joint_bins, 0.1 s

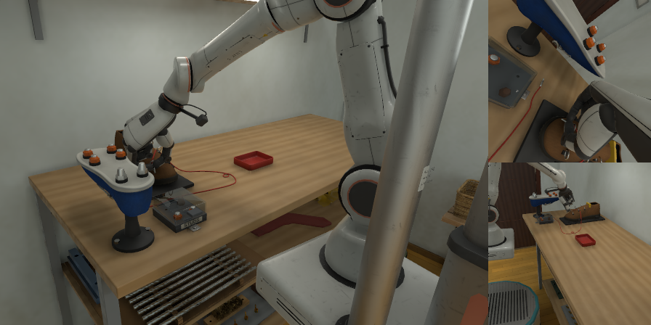R joints -21 11 110 20 37 -102, 597 244 67, 35 -22 -91, 13 97 -18, 0, tips 25 54 154, 27 74 156, 9 62 97, -14 58 86, -31 57 78. Torso joints 390. Base. Camera -251 546 445, 75 -55 -37, -58 -82 4

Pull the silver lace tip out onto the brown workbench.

128 128 127 126 130 138 0 128 128 128 128 128 128 128 128 128 128 128 128 128 128 128 128 128 128 128
